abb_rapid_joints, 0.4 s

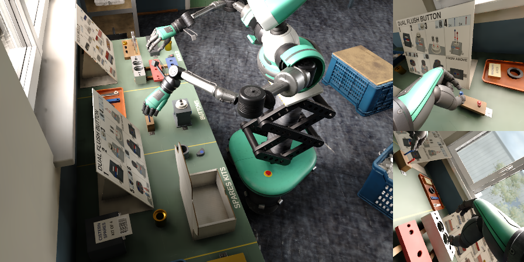R joints 84 85 -67 121 45 -29 23, 618 -293 169, 60 -9 -79, 70 52 48, 61, tips 15 9 124, 24 85 126, 6 84 125, -10 40 66, -21 39 59. L joints 109 32 -92 86 51 -74 109, 713 100 108, 25 -30 -92, -76 -65 0, 7, tips 15 -31 125, 15 -62 126, 6 -44 74, -10 -40 67, -21 -39 60. Torso joints 117. Base. Camera 776 1194 1047, -18 -69 -70, -97 24 0
T_ROB_R: MoveAbsJ [84.1,85.1,-66.9,121.1,45.3,-28.9,22.6], vmax, fine, tool0;
T_ROB_R: g_MoveTo 60.5;
T_ROB_R: Set_thumb [14.9,8.9,124.0];
T_ROB_R: Set_index [24.0,84.8,125.6];
T_ROB_R: Set_middle [6.4,84.0,124.9];
T_ROB_R: Set_ring [-9.7,40.1,65.7];
T_ROB_R: Set_little [-21.3,38.9,59.2];
T_ROB_L: MoveAbsJ [108.6,31.7,-91.7,86.0,50.7,-74.0,108.5], vmax, fine, tool0;
T_ROB_L: g_MoveTo 7.0;
T_ROB_L: Set_thumb [14.9,-30.8,124.6];
T_ROB_L: Set_index [15.2,-62.1,125.9];
T_ROB_L: Set_middle [6.4,-43.5,74.2];
T_ROB_L: Set_ring [-9.9,-40.1,66.6];
T_ROB_L: Set_little [-21.3,-39.1,59.7];
Set_torso [116.9];
Set_base [0.0,0.0,0.0];

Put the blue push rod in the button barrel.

T_ROB_R: g_MoveTo 60.3;
T_ROB_R: Set_thumb [15.0,8.7,124.1];
T_ROB_R: Set_index [23.3,85.5,124.8];
T_ROB_R: Set_middle [6.4,84.8,124.9];
T_ROB_R: Set_ring [-9.8,40.0,65.6];
T_ROB_R: Set_little [-21.1,39.0,59.3];
T_ROB_L: g_MoveTo 0.0;
T_ROB_L: Set_thumb [14.9,-39.4,124.6];
T_ROB_L: Set_index [16.5,-51.7,125.5];
T_ROB_L: Set_middle [6.4,-43.5,74.7];
T_ROB_L: Set_ring [-10.0,-40.1,66.6];
T_ROB_L: Set_little [-20.5,-39.1,59.3];
Set_base [0.1,0.0,0.0];
